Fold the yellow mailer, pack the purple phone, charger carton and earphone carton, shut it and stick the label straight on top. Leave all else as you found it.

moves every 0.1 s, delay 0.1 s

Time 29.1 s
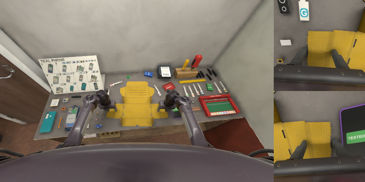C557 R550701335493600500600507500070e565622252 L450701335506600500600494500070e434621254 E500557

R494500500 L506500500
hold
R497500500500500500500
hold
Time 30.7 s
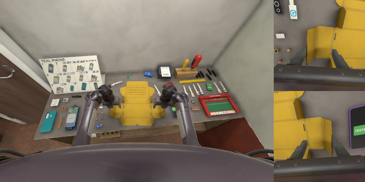C557 R539687336489599500599511500071e553622251 L462687336510599500599490500070e445622253 E500557

R477502499501500505500 L524502499501500495500
R478506499505500504500e505501495 L523506499505499495500
R478509499509501504500e517502488 L521509499509499495500
R481512499511502503500 L518513499510499497500
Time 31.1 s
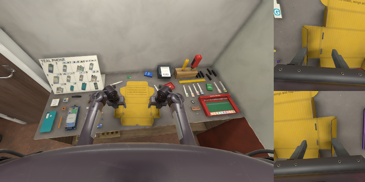C557 R528688336484598509599516500070e555623249 L473688336516598509599484500069e444623249 E500557

R484516499511502502500 L515516499510498498500
R494519498510502501500 L506519498510498499500e469499491
R503520498509502501500 L497520498510498499500
R505515498506501501500 L494515498
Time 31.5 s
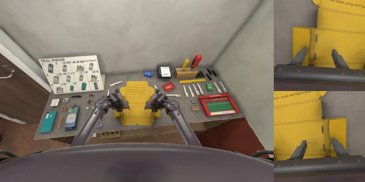C557 R525695336484596522599517500070e567622243 L475695336516596522599483500069e432622244 E500557

R507510498500500500500 L493510498500500500500
R513504499487498497500 L487504500487502503500
R519499500477497495500 L481499500477503505500
R520497500482497496500 L479497500482503504500
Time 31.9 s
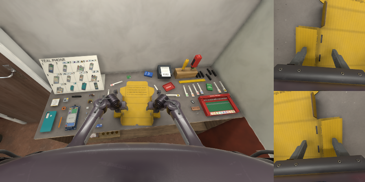C557 R531697336487599504599513500070e561622251 L469696336513599503599487500069e438622253 E500557

R520499499 L479500499
R517505497498500497500 L483505497499500503500
R510509496500500495500 L490509496500500505500
R504509498500500496500 L496509498500500504500
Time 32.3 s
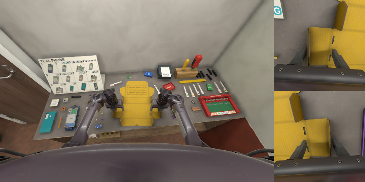C557 R537699335492600500600508500070e562622253 L463699335508600499600492500070e437621255 E500557

R502507500 L499507500
hold
R500500500
hold
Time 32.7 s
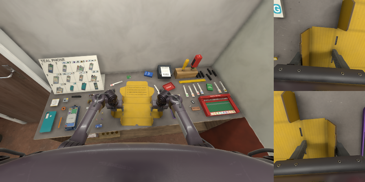C557 R538701336493600500600507500070e562621254 L463701335507600499600493500070e436621256 E500557

hold
R497500499 L501500500
R494500500 L503500501
R492500500 L505500501
R492499500 L506500501
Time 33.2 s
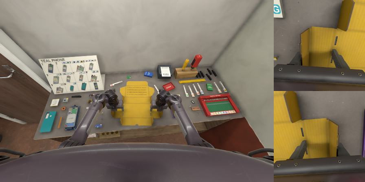C557 R536701336493600500600507500070e562621255 L463701336506600499600494500070e437621256 E500557

R495495500 L504496501
R497491500 L504491500
R496487499 L505487499
R495484498 L507484498
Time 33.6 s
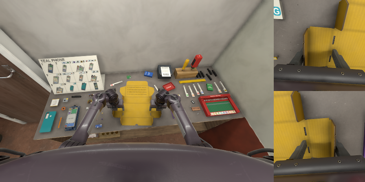C557 R535697336494600500600506500071e561621254 L464697336506600499600494500070e438621255 E500557

R491481499 L510481498
R487480499 L513480499
R483481499 L517480499
R480483499 L521482499
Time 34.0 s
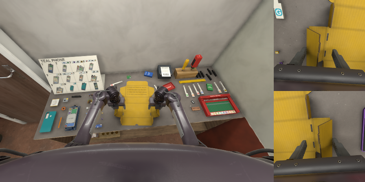C557 R531690336494600500600506500071e556622253 L469690336506600499600494500070e443621254 E500557

R476486499 L529486499
R475490499 L533489499
R483495499 L524495499
R496499499 L507500499
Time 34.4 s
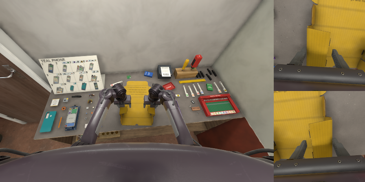C557 R522685336494600500600506500071e552622254 L479685336506600499600494500070e448621256 E500557

R510502499 L487503499
R520504499 L473506499
R524507499 L470509499
R522508499 L475509499
